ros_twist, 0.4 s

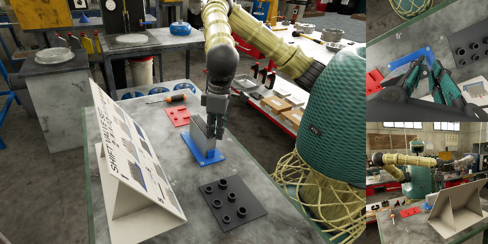R 632 11 123, -2 1 -100, 55 84 0, 21. Camera 876 511 554, -21 -78 -59, -97 26 1

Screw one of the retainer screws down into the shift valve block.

twist: {linear: {x: -0.002, y: -0.028, z: -0.004}, angular: {x: 0.00, y: 0.01, z: 2.02}}
gripper: {position: 0.021}
